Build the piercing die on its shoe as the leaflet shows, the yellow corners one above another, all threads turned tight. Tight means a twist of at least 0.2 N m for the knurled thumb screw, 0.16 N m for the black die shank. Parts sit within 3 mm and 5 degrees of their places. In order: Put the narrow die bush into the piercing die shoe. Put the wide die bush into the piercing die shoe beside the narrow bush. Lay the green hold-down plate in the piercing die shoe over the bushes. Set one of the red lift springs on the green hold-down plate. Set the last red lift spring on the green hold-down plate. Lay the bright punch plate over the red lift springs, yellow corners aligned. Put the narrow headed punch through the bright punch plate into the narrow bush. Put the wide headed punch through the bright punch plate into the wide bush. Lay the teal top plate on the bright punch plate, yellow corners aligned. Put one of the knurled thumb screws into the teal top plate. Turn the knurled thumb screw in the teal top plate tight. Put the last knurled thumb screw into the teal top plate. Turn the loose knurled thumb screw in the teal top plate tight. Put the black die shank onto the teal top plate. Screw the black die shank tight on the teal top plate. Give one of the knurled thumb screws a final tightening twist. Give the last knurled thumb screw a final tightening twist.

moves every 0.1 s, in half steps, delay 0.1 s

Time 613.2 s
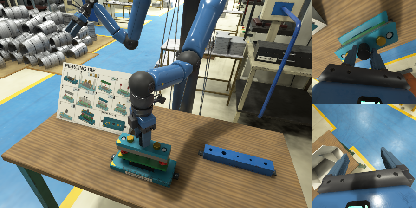C535 R374578539442569457440500580094e464593555 L493625369500600501571501430041e538576434

L504498498500392500500
L503500499501392498500
L503500499501392498500
L503500499500392500500
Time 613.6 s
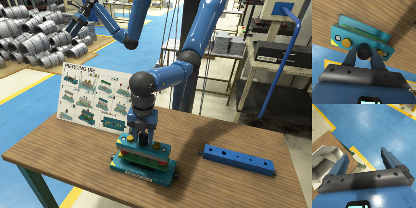C535 R374578539442569457440500580094e464593555 L494625368500600501600500506041e538576434

L503500502500392500500
L503498502500392500500
L502498501500392500500
L502500501501400498460
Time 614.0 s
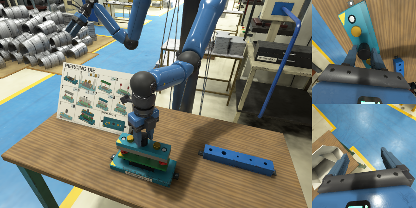C535 R374578539442569457440500580094e464593555 L495625369499600501563500578041e539576434

L502500501501438498460
L500500500498478499460
L500500500500498500462
L500500500500502500500
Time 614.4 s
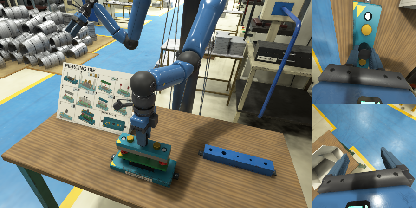C535 R374578540442569457440500580094e464593555 L495625369500600500539500592032e539576434

hold
L500500500500508500500
L500500500500550500500
L498500499500594500500
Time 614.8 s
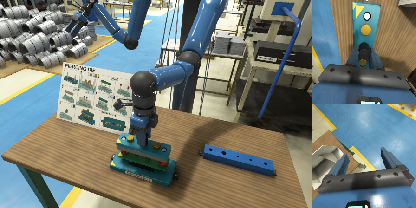C535 R374578539442569457440500580094e464593555 L495625369500600500554500584032e539576435

L498500499502610501500
L498500499502614501500
L497500501500614500500
L497500501502614501500
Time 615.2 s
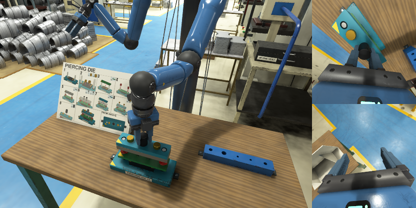C535 R374578539442569457440500580094e464593555 L494625368500600500599500514032e538576434

L499500502502614501500
L499500502502616501500
L499500502502616501500
L501500503501614503500
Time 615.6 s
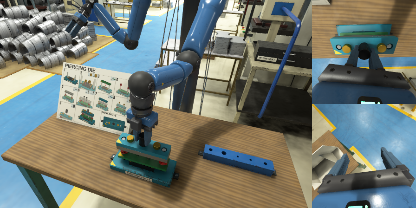C535 R374578539442569457440500580094e464593555 L493625369500600500573500432032e538576434

L501500503502614501500
L501500503502614501500
L502500504502616501500
L503502502502616501500
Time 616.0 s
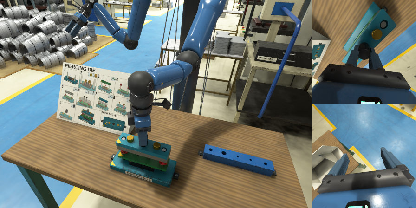C535 R374578540442569457440500580094e464593555 L493625369500600500494500400032e538576435

L503502502502614501500
L503500502502612501500
L504500501502606501500
L504500501502598501500
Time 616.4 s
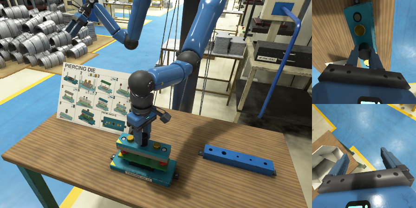C535 R374578540442569457440500580094e464593555 L493625370500600500421500439032e538577435

L504500501502590501500
L503500499502580501500
L503502499502570501500
L503502499500560500500
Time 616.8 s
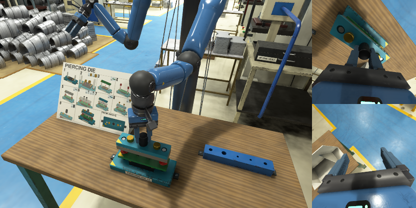C535 R374578539442569457440500580094e464593555 L494625370500600501400500494032e539576435

L503500499500550500500
L503500499500538500500
L503500499500526500500
L502500501500518500500
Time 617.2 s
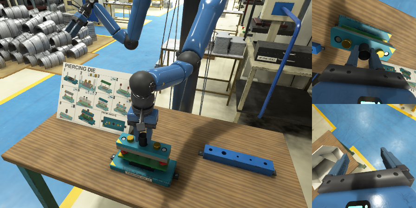C535 R374578539442569457440500580094e464593555 L494625370500600501402500521031e539577435

hold
L502500501500508500500
hold
hold
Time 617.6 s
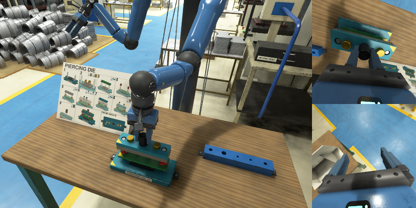C535 R374578539442569457440500580094e464593555 L494625370500600500403500525031e539577435

L502500501500504500512
hold
hold
hold
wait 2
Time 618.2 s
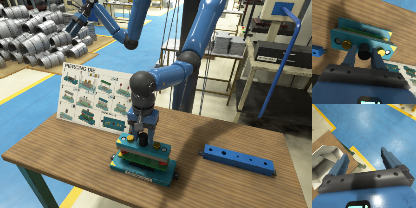C535 R374578539442569457440500580094e464593555 L494625370500600501404500526043e539577435

L500482500499500502500
L502450501498500503500
L505436506487500508500
L510442514472500520500
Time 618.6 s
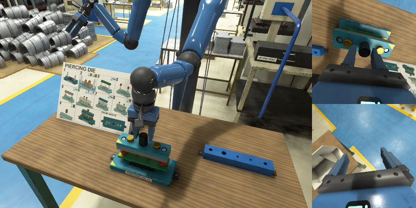C535 R374578539442569457440500580094e464593555 L494618370498600498404499527043e540578437

L514448522462500527500
L517446524454500532500
L522442527447500539500
L523440530443500541500
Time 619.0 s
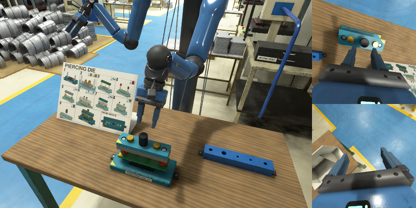C535 R374578539442569457440500580094e464593555 L498606374477592468405487529043e553590456

L519446525452500535500
L512462518467500523500
L506482509482500512500
hold
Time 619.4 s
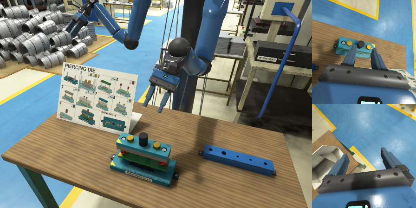C535 R374577540442569457440500580094e464593555 L501596380459570442410476535043e564595472

hold
hold
hold
hold
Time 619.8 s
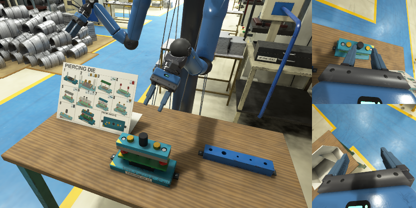C535 R374578539442569457440500580094e464593555 L501596380458569441410476536043e564595472

hold
L502500501
L502500501
hold
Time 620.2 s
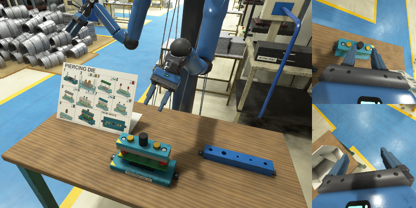C535 R374578539442569457440500580094e464593555 L502596380458569441410476536043e564595472

hold
L492508497517484507500
L482518495533468513500
L475526490543456515500
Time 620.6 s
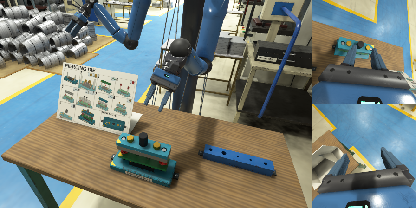C535 R374577540442569457440500580094e464593555 L500597379460573444408470525043e561595468

L471532490552444516500
L471532490553438514500
L472530491550436512500
L471530492548432508500
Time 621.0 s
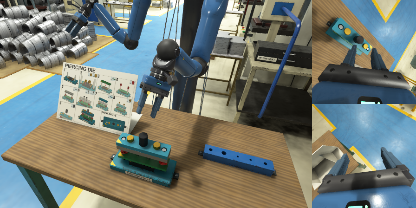C535 R374578539442569457440500580094e464593555 L494604377472587460413459472043e551590456

L471528492545430504497
L472528491540428501500
L472528491538428497500
L471528492536428493500
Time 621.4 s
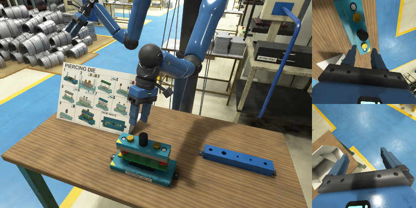C535 R374578539442569457440500580094e464593555 L488611375486597480445476420041e540582444

L474526492531430490500
L480520494524442490500
L485512497516458491500
L493506500508478496500
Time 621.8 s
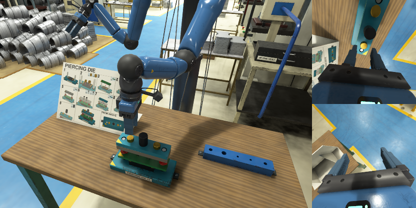C535 R374578539442569457440500580094e464593555 L482617373499600498488498401040e532573435

hold
hold
hold
L499526497
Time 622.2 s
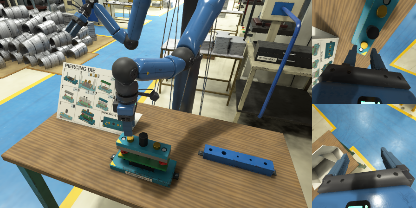C535 R374578539442569457440500580094e464593555 L482617373500600500494500400040e532572434

L498552496500500500496
L497556498
L498544499
L500524500
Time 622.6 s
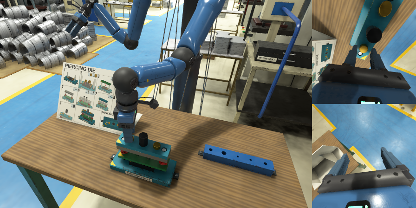C535 R374578539442569457440500580094e464593555 L481627373500600501494501400036e532573434

hold
hold
L502498501500500500463
L500500500
